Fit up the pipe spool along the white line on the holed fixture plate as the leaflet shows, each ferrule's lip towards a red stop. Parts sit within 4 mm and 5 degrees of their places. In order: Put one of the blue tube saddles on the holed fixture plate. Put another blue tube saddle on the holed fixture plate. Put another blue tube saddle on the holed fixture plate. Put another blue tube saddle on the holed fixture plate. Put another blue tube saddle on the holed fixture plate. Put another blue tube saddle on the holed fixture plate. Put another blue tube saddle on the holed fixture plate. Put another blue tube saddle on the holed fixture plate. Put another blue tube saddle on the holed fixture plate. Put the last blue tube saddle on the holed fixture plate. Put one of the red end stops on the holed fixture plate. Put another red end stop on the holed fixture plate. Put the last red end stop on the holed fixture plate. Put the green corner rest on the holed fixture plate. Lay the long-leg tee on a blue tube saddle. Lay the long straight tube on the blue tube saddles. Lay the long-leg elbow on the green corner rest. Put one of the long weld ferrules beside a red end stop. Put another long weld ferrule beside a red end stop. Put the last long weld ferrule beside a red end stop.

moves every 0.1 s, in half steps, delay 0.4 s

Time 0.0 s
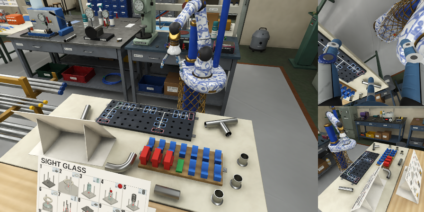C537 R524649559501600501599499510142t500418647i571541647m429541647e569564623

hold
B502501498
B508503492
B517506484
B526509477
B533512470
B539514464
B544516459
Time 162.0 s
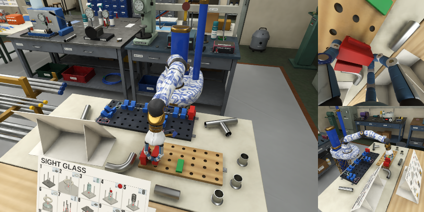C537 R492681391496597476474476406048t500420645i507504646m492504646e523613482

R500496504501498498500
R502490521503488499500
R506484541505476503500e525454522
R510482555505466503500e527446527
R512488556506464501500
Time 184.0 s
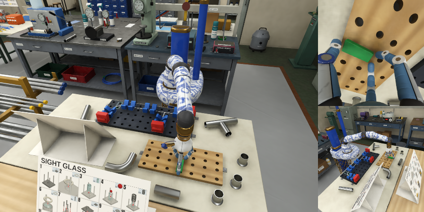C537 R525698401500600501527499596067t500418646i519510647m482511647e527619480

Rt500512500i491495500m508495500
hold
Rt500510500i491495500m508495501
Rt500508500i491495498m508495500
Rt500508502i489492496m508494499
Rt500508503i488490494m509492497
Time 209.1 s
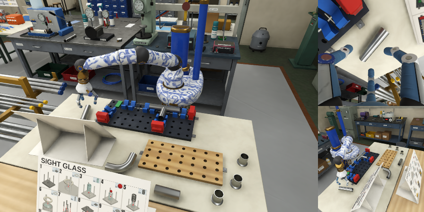C537 R378680495485599500402485489078t500444647i537521647m463522647e466612508

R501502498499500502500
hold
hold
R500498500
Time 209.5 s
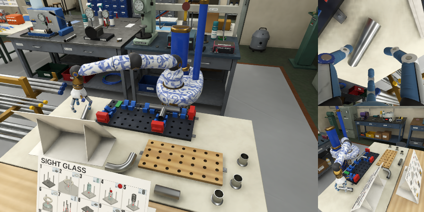C537 R372689495483599498402483495078t500444647i537521647m463522647e463617509

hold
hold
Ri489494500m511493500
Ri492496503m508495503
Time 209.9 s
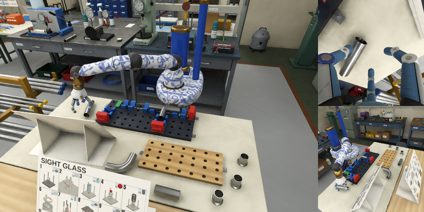C537 R372689495483598498402483495078t500444647i537521647m463522647e463617509

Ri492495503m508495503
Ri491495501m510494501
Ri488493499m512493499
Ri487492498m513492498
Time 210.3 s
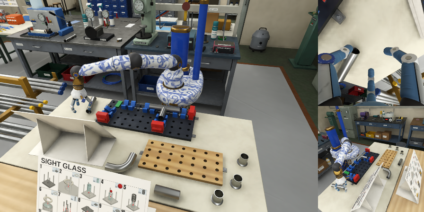C537 R372689495483598498402483495071t500444647i533519647m468519647e463617509

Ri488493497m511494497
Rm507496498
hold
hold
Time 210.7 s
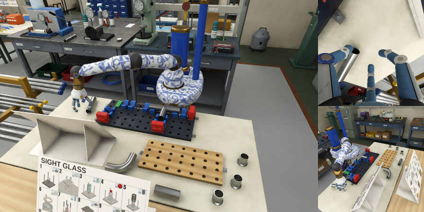C537 R372689495483598498402483495054t500444647i522512649m479512649e463617509

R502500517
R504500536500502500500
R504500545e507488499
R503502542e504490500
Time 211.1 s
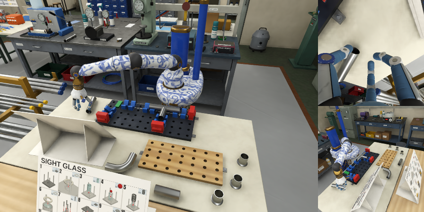C537 R372689495483598498402483495040t500444647i512507646m488507647e463617509

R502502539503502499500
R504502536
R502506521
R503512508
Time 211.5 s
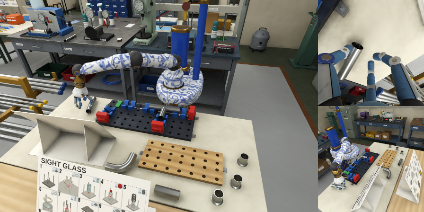C537 R373689502483598498402482495040t500444647i512507646m488507647e464614509

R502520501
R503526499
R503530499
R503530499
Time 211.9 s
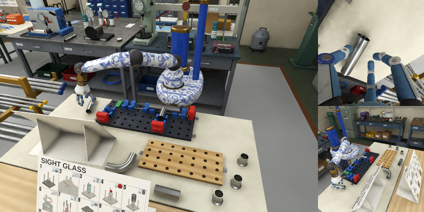C537 R373690508483599499402483496040t500444647i512507646m488507647e464613510

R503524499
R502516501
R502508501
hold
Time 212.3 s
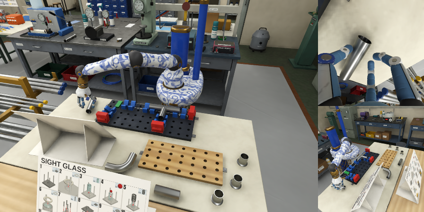C537 R374696508483599499402483496040t500444647i512507646m488507647e464615509

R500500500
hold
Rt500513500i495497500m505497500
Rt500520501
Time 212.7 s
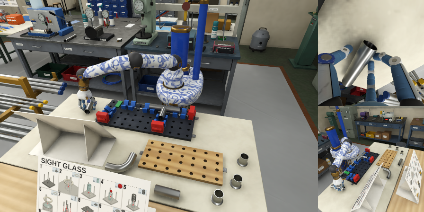C537 R374699508483599499402483496040t500444647i512507646m488507647e464616508

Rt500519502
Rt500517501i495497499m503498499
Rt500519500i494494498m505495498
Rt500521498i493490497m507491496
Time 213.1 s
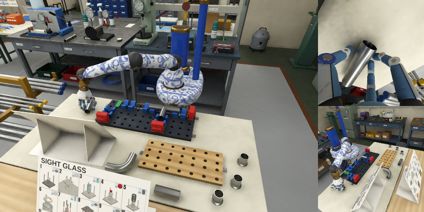C537 R374699508483599499402483496029t500454647i509506647m491506647e464616508

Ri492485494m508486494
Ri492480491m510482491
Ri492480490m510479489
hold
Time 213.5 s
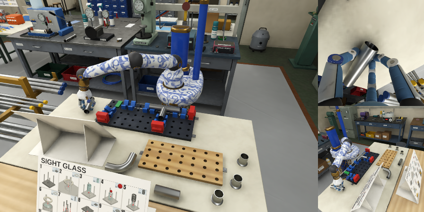C537 R374699508483599499402483496027t500461651i508510649m491509649e464616509

hold
R501498498
R503492499
R500480500
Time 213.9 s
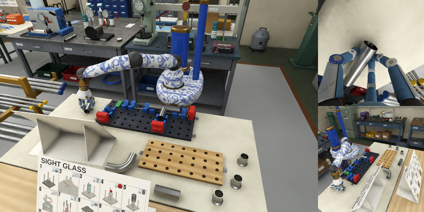C537 R374699508483599499402483496024t500457652i507505647m493505647e464616509

R500468500
R500464500
R500466500
R500478500
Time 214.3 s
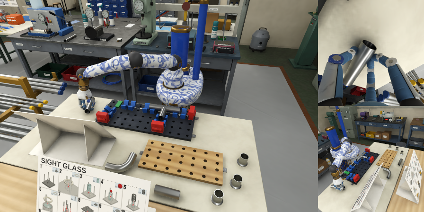C537 R374697508483599499402483496023t500456652i507503646m493503646e464615509

R500490500
hold
hold
R502510501
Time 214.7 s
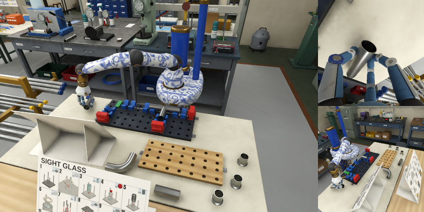C537 R374691508483599499402483496023t500456652i506503646m493503646e465612510

R502524501
R500528500
R500526500i501502500m499502501
R500520500i501503500m498504502e499514493
R500514500i500502500m496503503
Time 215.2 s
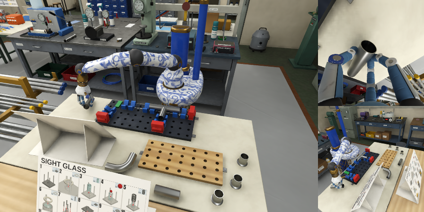C537 R374692508483599499402483496023t500456652i506503646m494503646e465613509

R500508500i499494498m496495501
Ri498485496m496486498
R500502500i495480494m500483496
hold
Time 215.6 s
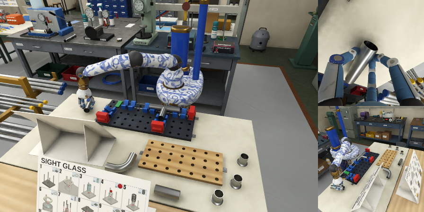C537 R374697507483599500402483496027t500463651i508511648m493511648e464615508

hold
Ri500492498m502492497
Rt500498499i502496499m501494498
Rt500476498i504497499
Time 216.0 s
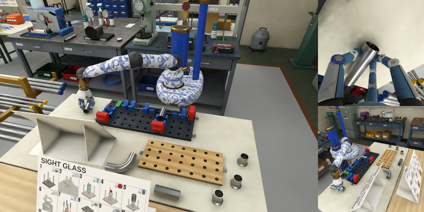C537 R374698507483599500402483496025t500461651i507509647m492509648e464616508

Rt500473498i504497499m501494499
Rt500472496i503501500m500498500
Rt500484495i500503501m499503502
Rt500501498m498504501
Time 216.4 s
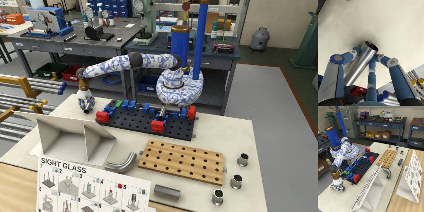C537 R374698507483599500402483496027t500457651i508507647m492507647e464616508

Rt500512500i500501500m497503500
Rt500514500m497501499
Rt500509500i501499500
Rt500507500i501499500
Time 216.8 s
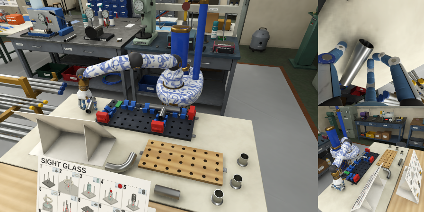C537 R374698507483599499402483496047t500427647i511507647m492505647e464616508

Rt500503500m499501500
hold
Rm499500500
hold
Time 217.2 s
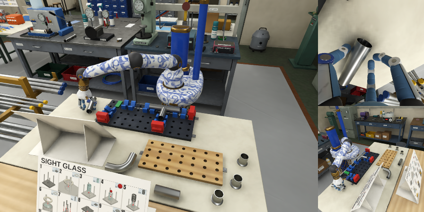C537 R374698507483599499402483496040t500441647i511507647m490506647e464616508

hold
hold
hold
R502496501
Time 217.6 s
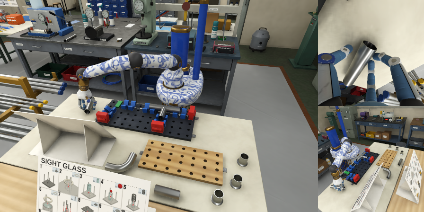C537 R374698507483599499402483496039t500444647i511507647m489507647e464616508

R501474503
R498452508
R492444532
R490456555
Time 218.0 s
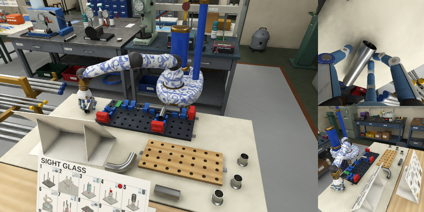C537 R374698507483599499402483496039t500444647i511507647m488507647e464616508

R490490554
R494524538
R498526517
hold
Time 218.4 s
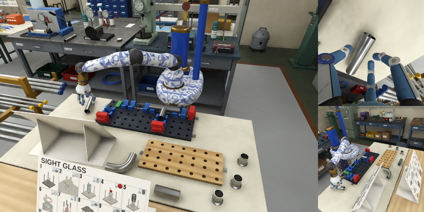C537 R373688514483598499402483496039t500444647i511507647m488507647e464610512

hold
hold
R500508500
R500516500497498501500
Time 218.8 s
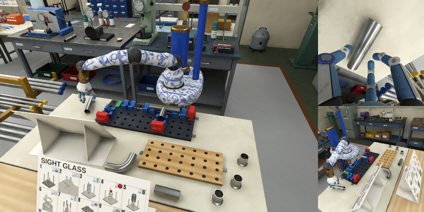C537 R372692519483599499402483496039t500444647i511507647m488507647e462611513

R502526501
R503528499
R503524499e497516492
R503518499
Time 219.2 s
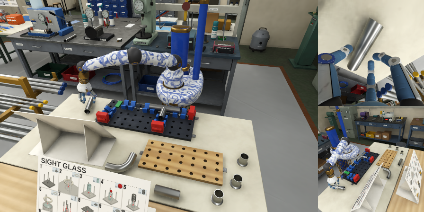C537 R373694518483598499402483496039t500444647i511507647m488507647e462611513

R503510499
hold
hold
hold
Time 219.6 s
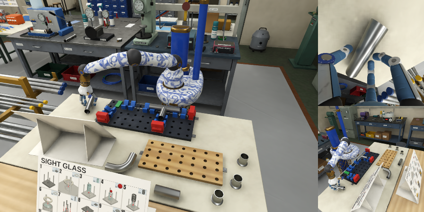C537 R373699518483598498402482495039t500444647i511507647m488507647e462613512

Rt500523500i496497500m505497500
Rt500520502
Rt500519501
Rt500519500i495496499m504496499
Rt500522498i493493497m506493497
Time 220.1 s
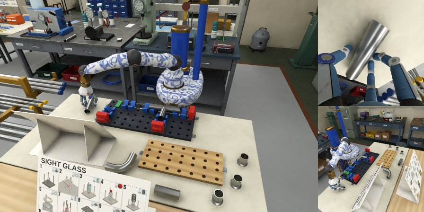C537 R373699518482598498402482496034t500449647i511506647m489506647e462614512

Ri491488494m508488494
Ri490483491m509483491
Ri491479490m510479490
Ri491479490m510479489
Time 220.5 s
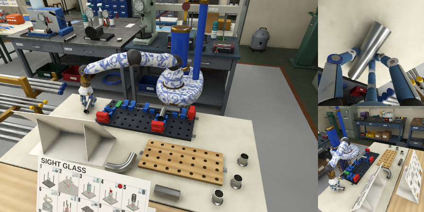C537 R373699518483598498402482496027t500461650i509510649m491510649e462613512

hold
hold
R500498500
R500492500
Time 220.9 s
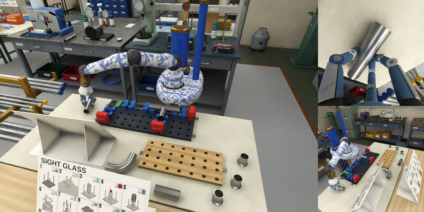C537 R373699518482598498402482496024t500458651i507506648m492506647e462613512

R500478500
R500466500
R500462500
R500466500
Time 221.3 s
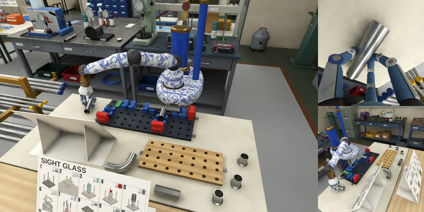C537 R373699518483598498402483496024t500456652i507504647m493503646e462613512

R500478500
hold
hold
hold
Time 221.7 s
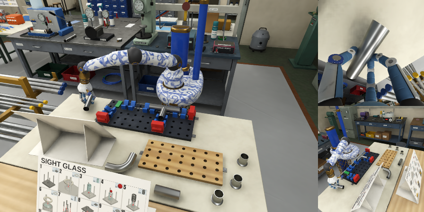C537 R373692518482598498402482496024t500456652i507503647m493503646e463610513

R517478498504492497500
R534456495506484496500
R559450490509476496500
R579456487510472494500
R589464485511468492500e568448477
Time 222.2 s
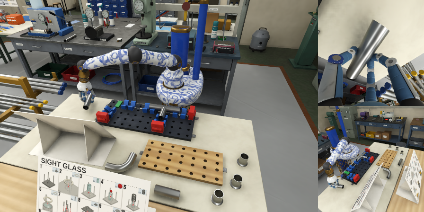C537 R373691518483598498402483495024t500456652i507503647m493503646e464608513

R591472484512466490500
R589480485513464489500
R586484486512464490500
R584488485510464489500
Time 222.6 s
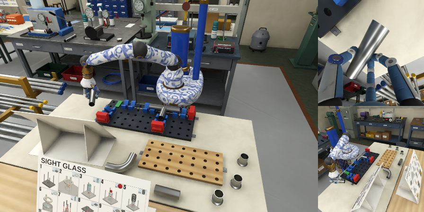C537 R387681516486599501404486476024t500455652i507503647m493503646e477597509

R584490485511466488500e556470495
R582492486511466488500e555474497
R582496486510464489500e555472503
R583498487508464488500e552472509
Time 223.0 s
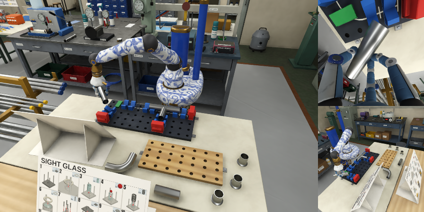C537 R405677513490599506413494451024t500455652i507503647m493503646e490587508

R584498485509466487500
R585500483509466487500
R587504484507466486500
R591510484507466486500
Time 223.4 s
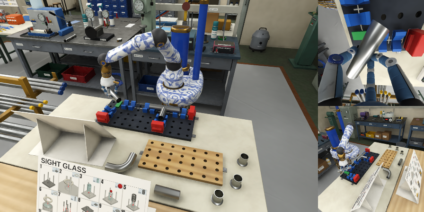C537 R423676510495599511429504430024t500455652i507503647m493503646e502581508

R594514483507464486500
R594524483505466487500e542486510
R587536484505470487500
R557548489503480490500
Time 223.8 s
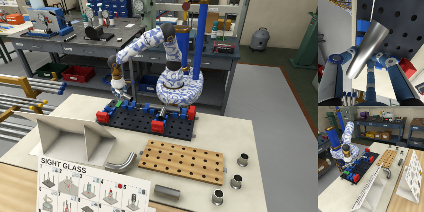C537 R441676507501599515449514415024t500455652i507503647m493503646e513575512

R525552495
R504534500501498498500
R500510500
hold
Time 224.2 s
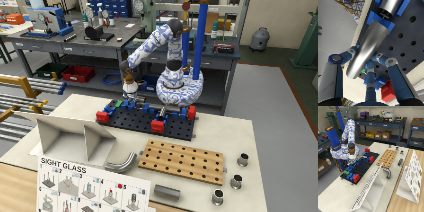C537 R460683504505598520472520406024t500455652i507503647m493503646e519574512

hold
R503504499
R508510497
R508512497501500498500
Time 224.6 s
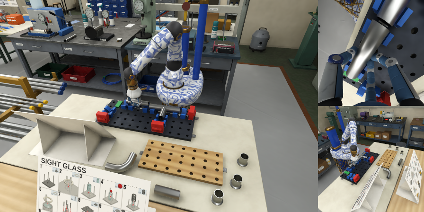C537 R462689503506598520474521406024t500455652i507503647m493503646e518576510

R505512498
R504510500
R505506498
R504502497
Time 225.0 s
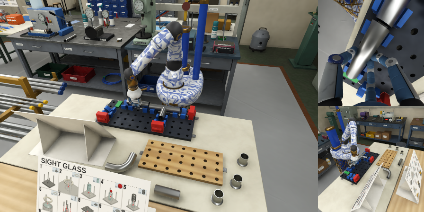C537 R463690503506598520474521406024t500455652i507503647m493503646e518577509

R501502498
hold
hold
hold
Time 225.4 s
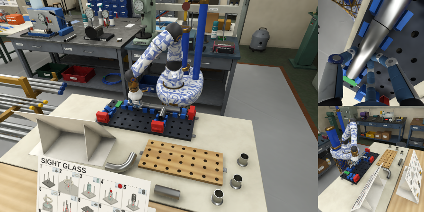C537 R464693503507598521475522406024t500455652i507503647m493503646e518577508

Rt500501499i504502500m494503500
Rt500474497i507504500m492504500
Rt500470496i508504500m492504500
Rt500471494i508504500m492504500
Rt500496497i501501500m499501500
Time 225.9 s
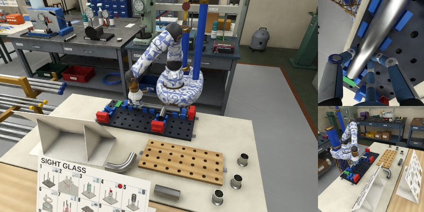C537 R464693503507598521475522406024t500455652i507503647m493503646e518577508

Rt500511500i498499500m502500501
Rt500516501i496499500
Rt500512500
Rt500507499m502499500
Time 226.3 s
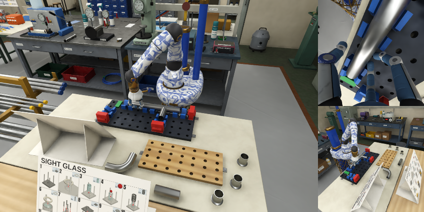C537 R464693503507598521475522406057t500424647i515508647m485508646e518577508

hold
hold
Rt500501500
R500496500
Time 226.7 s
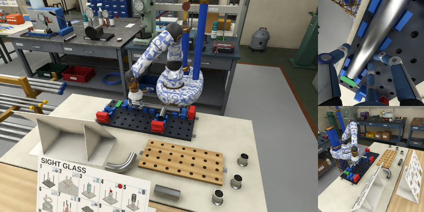C537 R464693503507598521475522406042t500441647i512507647m487507647e518577508

R498474495
R497452485499500502500
R498444456494494504500
R500448426490488506500e521492511
R501462406487484507500e519502498
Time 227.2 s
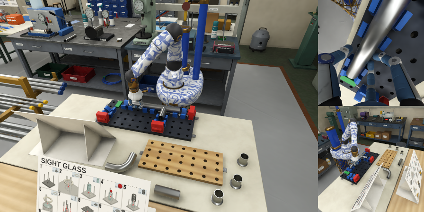C537 R464692503507598521475522406039t500444647i512507647m488506647e519576509

R503474398485482508500e514508491
R502482395484482510500
R503486394484480510500
R502490391483478511500
